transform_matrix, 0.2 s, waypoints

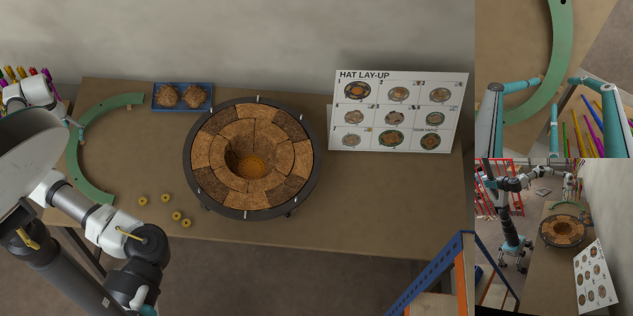R 572 -611 42, -5 -1 -100, 99 14 -5, 68, tips 0 -40 199, 35 20 199, -35 21 199. Base. Camera -336 156 1748, 17 -44 -88, -95 -31 -2
matrix: -0.145 0.988 -0.052 0.572 0.989 0.145 -0.008 -0.611 -0.001 -0.052 -0.999 0.042; gripper: 0.068; thumb: 0.000 -0.040 0.199; index: 0.035 0.020 0.199; middle: -0.035 0.021 0.199
base: 0.000 0.000 0.000

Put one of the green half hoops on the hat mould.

matrix: -0.145 0.988 -0.047 0.572 0.989 0.145 -0.012 -0.610 -0.005 -0.048 -0.999 0.031; index: 0.035 0.020 0.200
